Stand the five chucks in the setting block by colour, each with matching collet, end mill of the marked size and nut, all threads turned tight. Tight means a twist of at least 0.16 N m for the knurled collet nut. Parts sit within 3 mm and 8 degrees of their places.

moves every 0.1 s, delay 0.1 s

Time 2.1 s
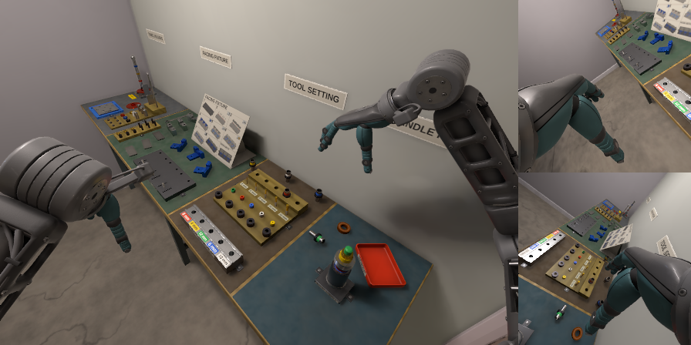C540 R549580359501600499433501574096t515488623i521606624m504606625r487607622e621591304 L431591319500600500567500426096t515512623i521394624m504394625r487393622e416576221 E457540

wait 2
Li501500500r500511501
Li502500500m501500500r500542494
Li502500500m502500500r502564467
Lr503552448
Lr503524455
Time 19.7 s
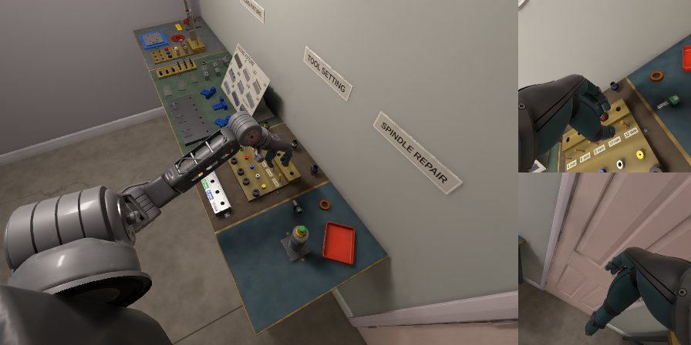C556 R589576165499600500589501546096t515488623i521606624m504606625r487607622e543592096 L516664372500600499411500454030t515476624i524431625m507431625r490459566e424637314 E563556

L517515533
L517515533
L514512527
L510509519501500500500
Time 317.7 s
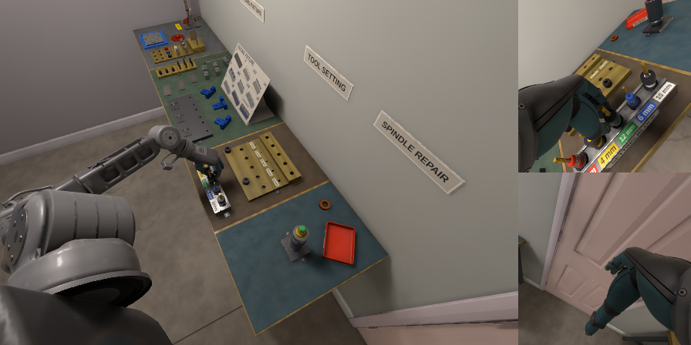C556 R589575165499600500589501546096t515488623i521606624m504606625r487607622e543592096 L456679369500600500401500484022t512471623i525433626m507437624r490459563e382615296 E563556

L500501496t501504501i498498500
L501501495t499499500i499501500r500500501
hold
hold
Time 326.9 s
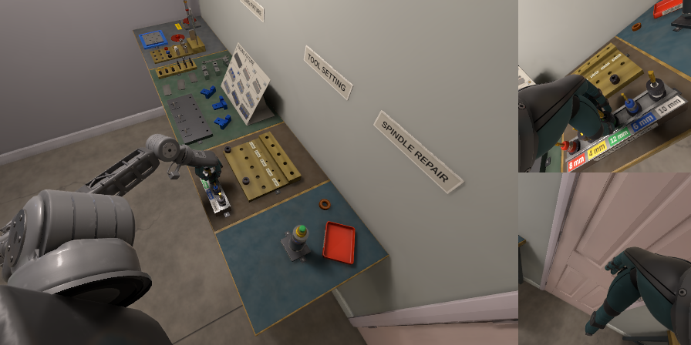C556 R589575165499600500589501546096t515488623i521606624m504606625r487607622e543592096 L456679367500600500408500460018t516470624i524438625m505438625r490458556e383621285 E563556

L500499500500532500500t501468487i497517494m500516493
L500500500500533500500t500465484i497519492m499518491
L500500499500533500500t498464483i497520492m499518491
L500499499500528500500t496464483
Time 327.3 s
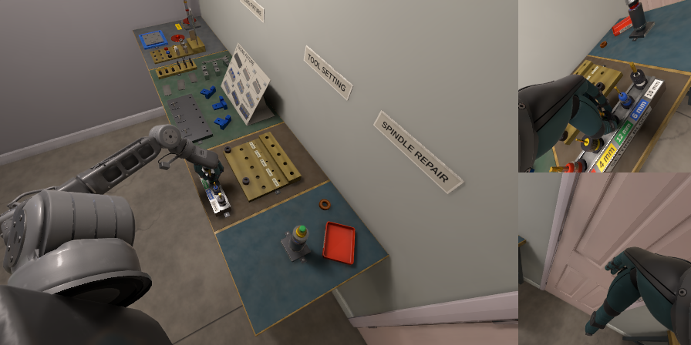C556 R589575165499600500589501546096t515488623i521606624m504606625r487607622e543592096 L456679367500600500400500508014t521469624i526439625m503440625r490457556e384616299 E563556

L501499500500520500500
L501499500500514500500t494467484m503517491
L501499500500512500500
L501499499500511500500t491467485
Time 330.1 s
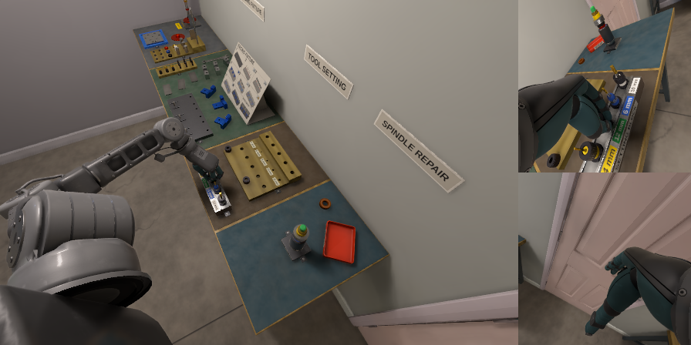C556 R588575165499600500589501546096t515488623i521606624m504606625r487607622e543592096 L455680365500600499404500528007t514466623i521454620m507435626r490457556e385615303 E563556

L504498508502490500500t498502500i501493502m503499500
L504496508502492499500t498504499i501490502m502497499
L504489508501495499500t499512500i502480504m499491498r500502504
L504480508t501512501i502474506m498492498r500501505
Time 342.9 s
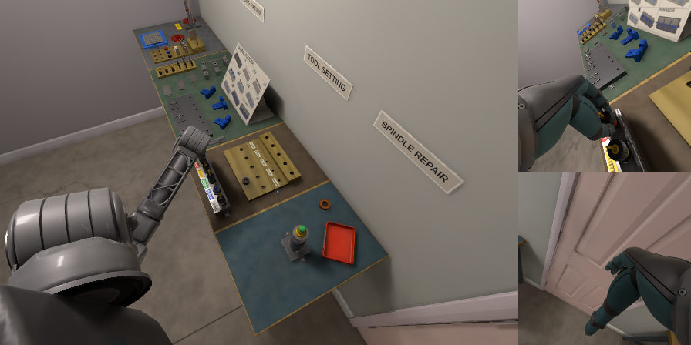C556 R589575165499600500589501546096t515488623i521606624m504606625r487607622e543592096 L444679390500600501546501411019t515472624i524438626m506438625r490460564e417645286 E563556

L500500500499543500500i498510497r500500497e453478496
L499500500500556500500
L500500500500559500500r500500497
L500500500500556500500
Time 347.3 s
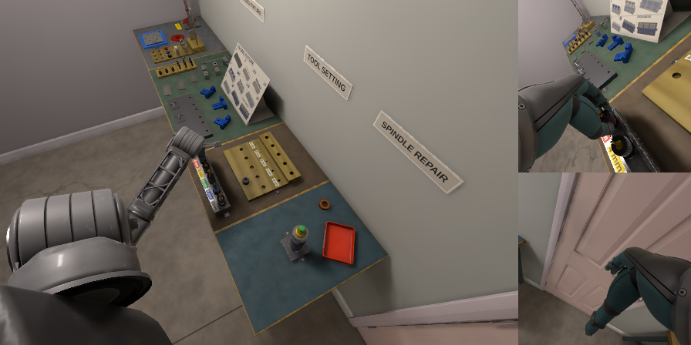C556 R588575165499600500589501546096t515488623i521606624m504606625r487607622e543592096 L444679390500600500511500401019t515470624i524437626m506436625r490460559e405640285 E563556

L500499500500558500500t501485495i498509497
L500499500500555499500t501484495m500507497r500499498
L500499501500552499500i499510497r500499498
L500499501500549499500
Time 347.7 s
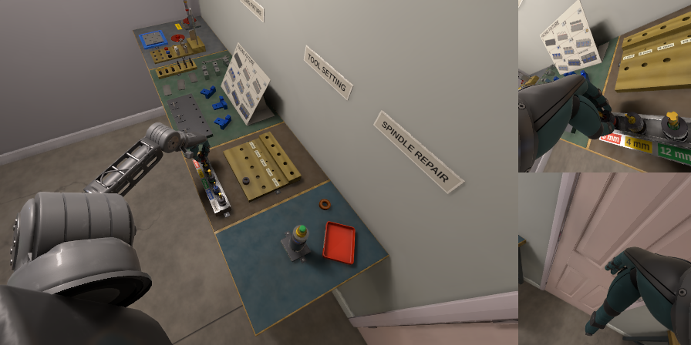C556 R589575165499600500589501546096t515488623i521606624m504606625r487607622e543592096 L444679389499600500439499421018t515470624i524437626m506437625r490458557e386622293 E563556

L500499501500548499500e494477532
L500499500500549499500i498509497r500499500
L501499500500553499500
L501499500500556500500
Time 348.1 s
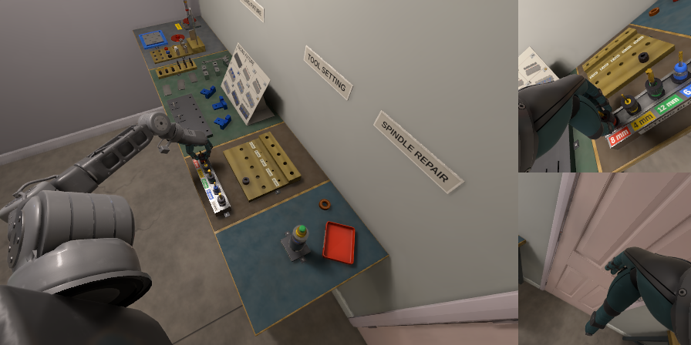C556 R589575165499600500589501546096t515488623i521606624m504606625r487607622e543592096 L444679389500600500403500477018t515470624i524437626m506437625r490457556e386615306 E563556

L501499501500558500500
L500499500500559500500
L500500500500560500500
L500499501500554500500t500491498i499505499m500504499
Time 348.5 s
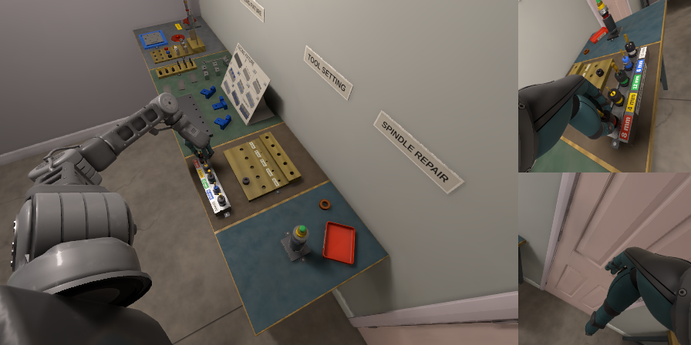C556 R589575165499600500589501546096t515488623i521606624m504606625r487607622e543592096 L444679389500600500416500555018t515470624i524437625m506437625r490457556e397609326 E563556

L500499501500541500500t500499500i500501500m500501500
L500499500500521501500t500502500i500498500m500498500
L500500500500498501500t500504500i500496500m500496500
L500500500500477501500m500496500e486505486
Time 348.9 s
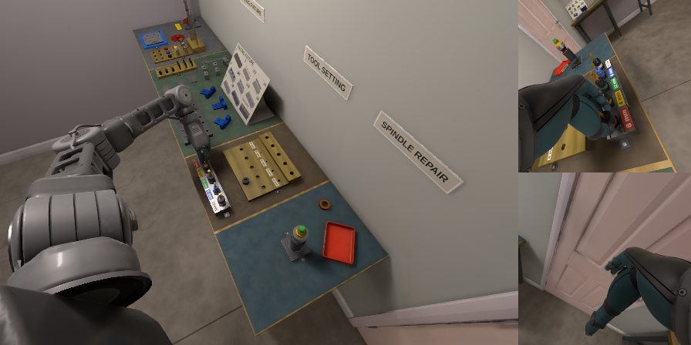C556 R589575165499600500589501546096t515488623i521606624m504606625r487607622e543592096 L444679390500600500442500581022t515472625i524435626m506435625r490457556e403605333 E563556

L500502499500458500500i500497500m500498500
L500501499500446500500i500498500m500499500r500501503
L499501499500441499500t500501500r500501505e467517451
L499500500500440499500m500499500r500501505
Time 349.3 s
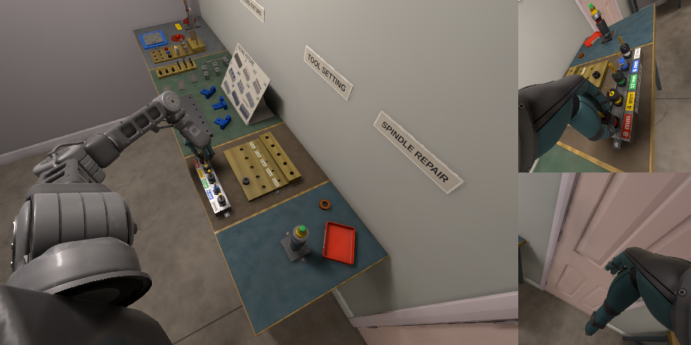C556 R589575165499600500589501546096t515488623i521606624m504606625r487607622e543592096 L444679390499600500406499534028t515475624i524431626m506432625r490458558e395610323 E563556

L499500500500440500500r500501505
L500500500500442500500r500501505e488523449
L501500500501445500500r500501504e503535449
L501500500501447499500e512537455
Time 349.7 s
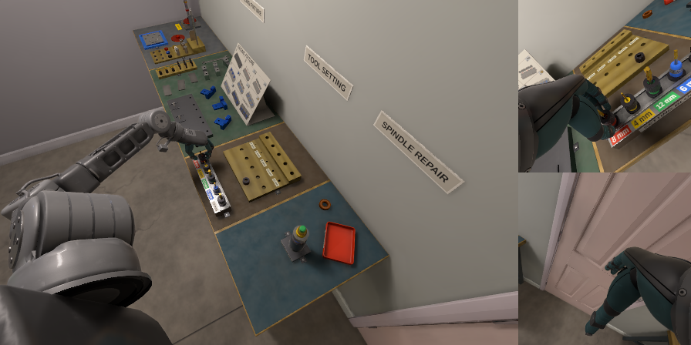C556 R589575165499600500589501546096t515488623i521606624m504606625r487607622e543592096 L444679390499600499415499448029t515475624i524431626m506431625r490459565e387620298 E563556

L501500500501448500500
L500500501501448500500e526533470
L501500500500446500500
L501501499500443500500t500496500i499505499m500503500
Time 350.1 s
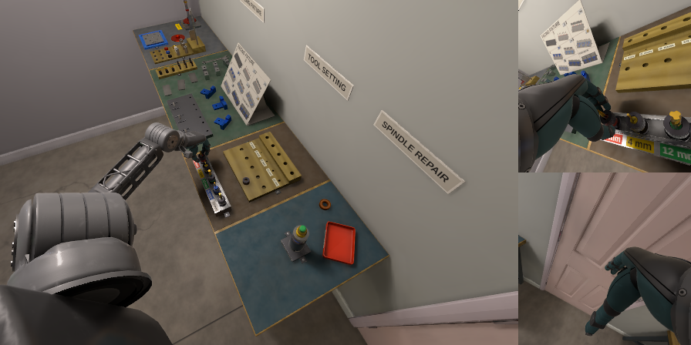C556 R589575165499600500589501546096t515488623i521606624m504606625r487607622e543592096 L444679390500600500471500404029t515475624i524431626m506431625r490460566e397634285 E563556

L501501500500441500500t500495500i499507499m500504500
L502501500500441500500t500495500i500506500m500504500e555527504
L501500500500458501500t500500499i500499500m500505500e531513511
L500500500500481502500t501500500i500499500m500505500
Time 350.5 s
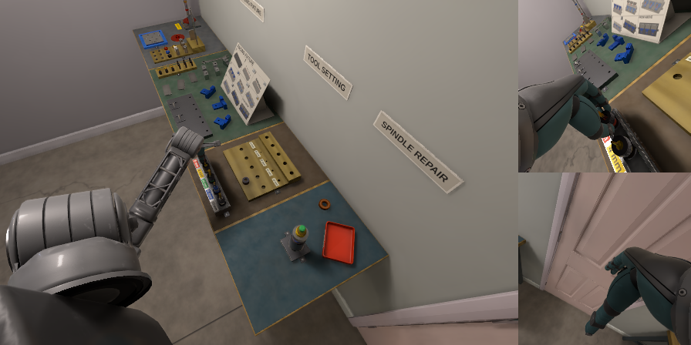C556 R589575165499600500589501546096t515488623i521606624m504606625r487607622e543592096 L444679390501600500539500408022t514472625i524436626m506435625r490460566e414644284 E563556

Lt501496499i499503499m500501499
Lt501488498i499507499m500502499r500500498
Lt500487497r500500497
L500500500t500488497m500504499
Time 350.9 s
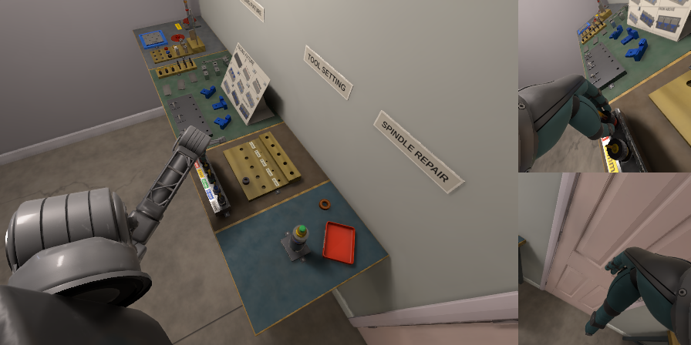C556 R589575165499600500589501546096t515488623i521606624m504606625r487607622e543592096 L444679390500600500546501411020t515471624i524436626m506436625r490460564e416645286 E563556

Lt501488497i499507498m500504498r500500497
Lm500505498r500500497
L500500500500510500500
L500500500499532500500r500500497
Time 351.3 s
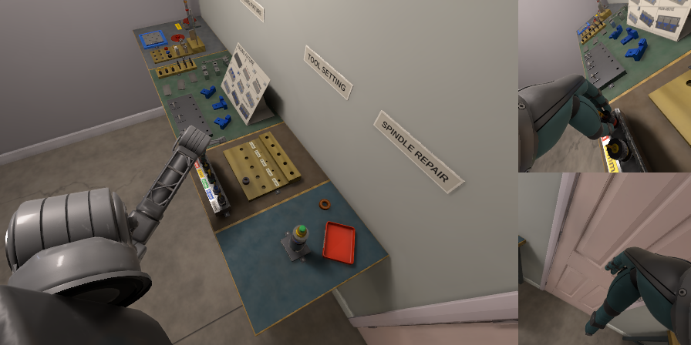C556 R589575165499600500589501546096t515488623i521606624m504606625r487607622e543592096 L444679390500600500543500410019t514471624i524437626m506437625r490460560e415644286 E563556

L499500500499550500500e446471498
L499500501500558500500t502487496r500499497
L499500501500558499500t501485496i499508498m499505498
L500500500500555499500t501483495i499508497m499506497
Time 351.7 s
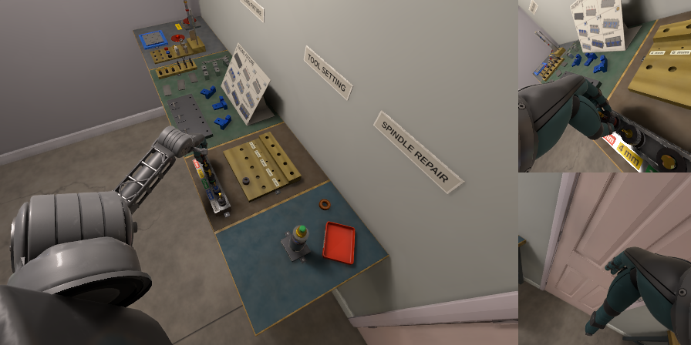C556 R589575165499600500589501546096t515488623i521606624m504606625r487607622e543592096 L444679390499600500471499404019t515471624i524437626m506437625r490459557e393631287 E563556

L500500500500551499500i499509497r500499499
L500500501500549499500e481466531
L500499501500548499500t502484495r500499499
L500499501499550499500
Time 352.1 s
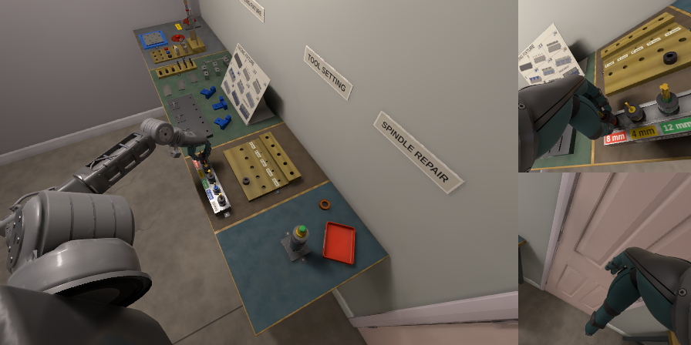C556 R589575165499600500589501546096t515488623i521606624m504606625r487607622e543592096 L444679390499600500417499444018t514470624i524437625m506437624r490458556e384616299 E563556

L500499501499553499500
L501499501500556499500
L501499500500558500500
L501499500500559500500
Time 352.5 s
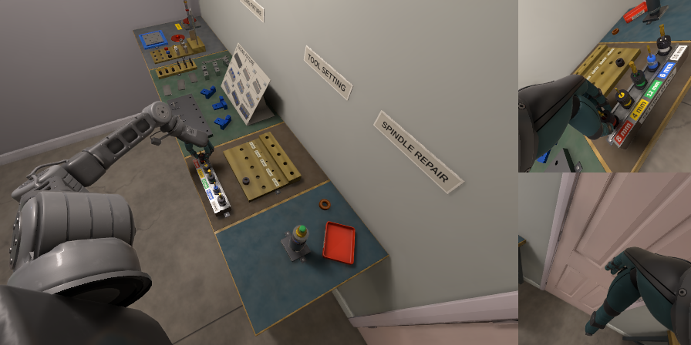C556 R589575165499600500589501546096t515488623i521606624m504606625r487607622e543592096 L444679390500600500401500517018t514470624i524437625m506437624r490457556e391612316 E563556

L501500500500560500500
L500499500500554500500t501491498i499505499m500503499
L500499501500541500500t500499500i500501500m500501500
L500499500500521501500t500502500i500498500m500498500
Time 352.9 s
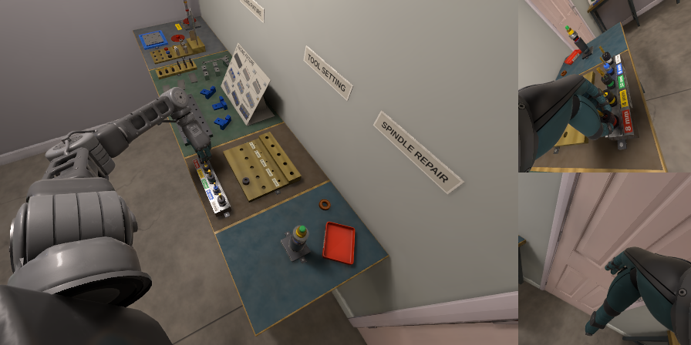C556 R589575165499600500589501546096t515488623i521606624m504606625r487607622e543592096 L444679390501600500437500578020t514471624i524436626m506437625r490457556e402606332 E563556

L500500500500499501500t500504500i500496500m500496500
L500501499500477501500
L500502499500457500500m500498500e473512470
L499501499500445500500i500498500m500499500r500501504
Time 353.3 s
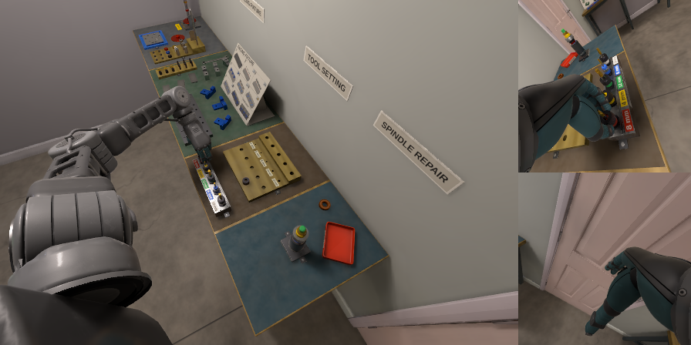C556 R589575165499600500589501546096t515488623i521606624m504606625r487607622e543592096 L444679390500600500421500561027t514474624i524432626m506433625r490457556e398608328 E563556

L498500500500441500500t501501500m500499500r500502506
L499500500500441500500i499499500r500502506
L500500500500441500500m501499501r500501505
L500500500501442499500r500500504e487521449
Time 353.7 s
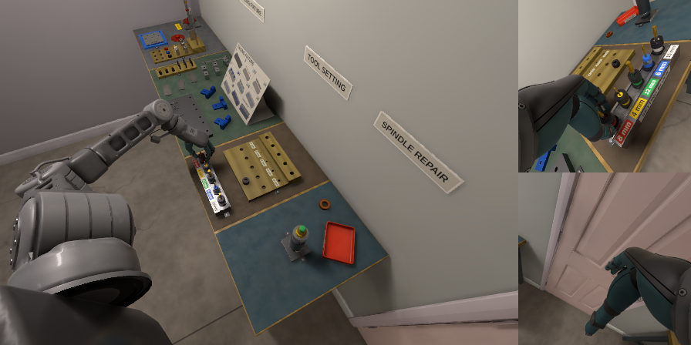C556 R589575165499600500589501546096t515488623i521606624m504606625r487607622e543592096 L444679390499600499401499483029t515475624i524431626m506432625r490460563e387614309 E563556

L501500500501445499500r500500503e502533449
L501500499501447499500e511535456
L501500500500448500500r500500501
L500500500500448500500e526533470
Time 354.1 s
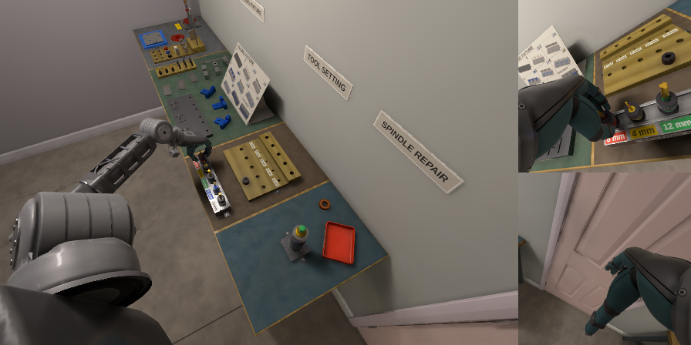C556 R589575165499600500589501546096t515488623i521606624m504606625r487607622e543592096 L444679390500600500432500427029t515475624i524431626m507432626r490460565e388623294 E563556

L501500500500446500500m500499500
L502501500500443500500t500497500i500504500m500504500
L501501500500441500500t500495500i500506500m500506500
L502501500500441501500i500506500e554528505
